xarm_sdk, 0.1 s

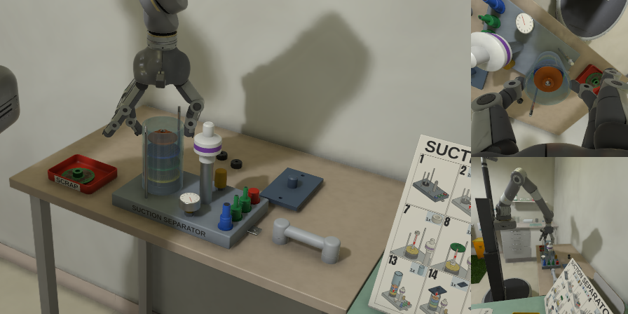R 452 -230 176, 0 0 -100, -26 97 0, 82, tips 0 -57 176, 30 106 172, 0 48 178, -30 96 176. Base. Camera -741 -644 782, 86 18 -47, 24 -97 6
arm.set_servo_cartesian([452.0, -230.0, 175.8, -179.8, -0.1, -165.2])
arm.set_gripper_position(456)
arm.move_thumb(0.0, -57.2, 175.8)
arm.move_index(30.3, 105.9, 171.7)
arm.move_middle(0.0, 47.7, 177.8)
arm.move_ring(-30.3, 95.8, 176.2)
base.move(0.0, 0.0, 0.0)

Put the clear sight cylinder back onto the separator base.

arm.set_servo_cartesian([450.8, -229.4, 169.7, -179.8, -0.1, -165.2])
arm.set_gripper_position(372)
arm.move_thumb(0.0, -46.3, 175.0)
arm.move_index(30.3, 107.9, 170.7)
arm.move_middle(0.0, 32.3, 175.8)
arm.move_ring(-30.3, 95.4, 176.3)
base.move(-0.1, 0.0, 0.0)
